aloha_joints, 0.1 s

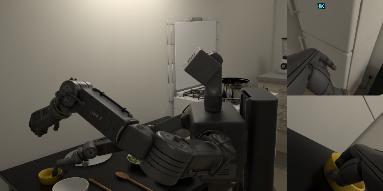R joints 56 28 -56 54 52 -23 8, 749 -205 26, 40 15 -91, 88 22 42, 0, tips 18 36 103, 14 54 104, 3 41 105, -10 41 101, -23 51 91. L joints 127 60 -98 93 97 -62 69, 581 249 430, 22 -60 -77, -94 -33 -1, 30, tips 12 -10 105, 12 -68 105, 5 -36 63, -8 -34 55, -18 -33 49. Torso joints 631. Base. Camera 201 1110 728, 9 -97 -23, -100 -8 -4
[2.224, 1.055, -1.717, 1.625, 1.695, -1.079, 1.212, 0.37, 0.012, -0.010, 0.105, 0.012, -0.068, 0.105, 0.005, -0.036, 0.063, -0.008, -0.034, 0.055, -0.018, -0.033, 0.049, 0.975, 0.492, -0.969, 0.950, 0.909, -0.401, 0.137, 0.00, 0.018, 0.036, 0.103, 0.014, 0.054, 0.104, 0.003, 0.041, 0.105, -0.010, 0.041, 0.101, -0.023, 0.051, 0.091, 0.631, 0.000, 0.000, 0.000]

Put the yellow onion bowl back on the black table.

[2.224, 1.055, -1.717, 1.625, 1.695, -1.079, 1.212, 0.37, 0.012, -0.010, 0.105, 0.012, -0.069, 0.105, 0.005, -0.036, 0.062, -0.009, -0.034, 0.056, -0.018, -0.033, 0.049, 0.975, 0.492, -0.969, 0.950, 0.909, -0.402, 0.137, 0.06, 0.016, 0.029, 0.103, 0.015, 0.060, 0.105, 0.003, 0.048, 0.105, -0.010, 0.049, 0.102, -0.023, 0.057, 0.091, 0.631, 0.000, 0.000, 0.000]
